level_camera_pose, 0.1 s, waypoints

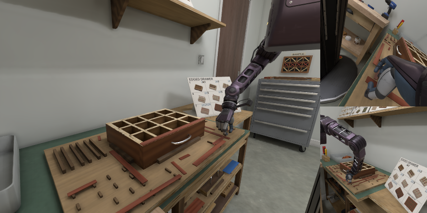R 309 284 607, 12 99 -12, -73 0 -68, 17, tips 14 18 90, 14 60 91, 5 37 62, -8 34 55, -18 33 50. Base. Camera 322, 0 25 97, 100 0 0
R577571402512599488427500432017t500500500i500500500m500500500r500500500l500500500 B500500500

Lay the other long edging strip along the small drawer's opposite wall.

R577573402511598487427500431017
